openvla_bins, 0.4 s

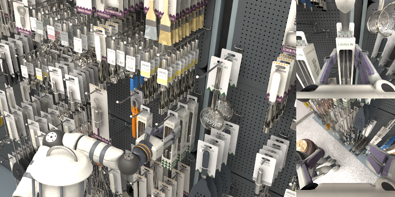R 147 364 1140, -21 25 94, 98 7 20, 120. L 77 109 1456, 60 -42 68, 80 35 -49, 42. Camera 2050, 3 -84 -54

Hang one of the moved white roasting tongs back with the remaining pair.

128 128 128 128 128 128 255 128 128 128 129 129 127 123
